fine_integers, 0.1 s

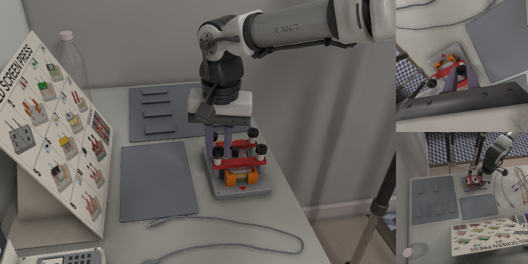R 634 142 836, 0 0 -100, 100 -2 0, 21. Base. Camera 619 706 1268, 8 -82 -57, -100 -10 0
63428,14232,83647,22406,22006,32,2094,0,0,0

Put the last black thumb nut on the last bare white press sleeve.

63420,14210,83461,27213,15665,28,1103,-8,6,0
